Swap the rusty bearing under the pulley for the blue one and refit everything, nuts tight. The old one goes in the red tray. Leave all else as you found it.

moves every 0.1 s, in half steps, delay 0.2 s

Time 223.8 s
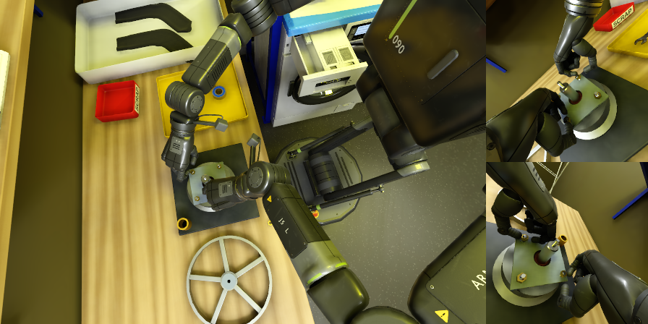C572 R453660298497600493462492408009t517531607i517566609m506543574r490541566l479539559e502608390 L477660279492600499599508509008t518469606i518437608m507457575r490460567l479461560e541583217

R477498492i501496499
R488498497i500498500
Ri500499500
Ri500501500
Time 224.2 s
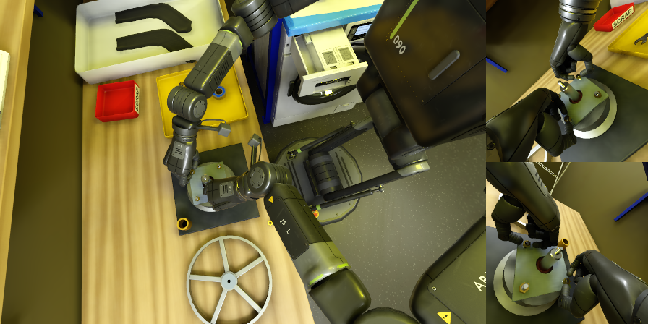C572 R453660294497600493463492407008t517531607i518563608m506543574r490541566l479539559e502609387 L477660278492600499599508509008t518469606i518437608m507457575r490460567l479461560e541583217

hold
hold
hold
hold
hold
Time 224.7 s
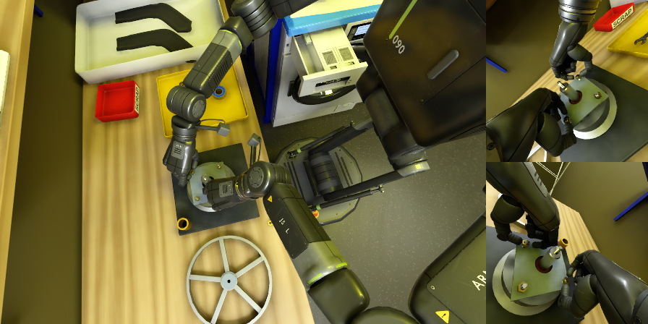C572 R453660294497600493463492407008t517531607i518563608m506543574r490541566l479539559e502608387 L477660279492600499599508509008t518469606i518437608m507457575r490460567l479461560e541583217

R501498502500494500500 L501498502500496500500
R503498500500488500500 L503500500500490500500
R503498500498480501500 L503502500500484500500
R503500500500472500500 L501502502498482501500
R501500502500468500500 L501502502498482501500
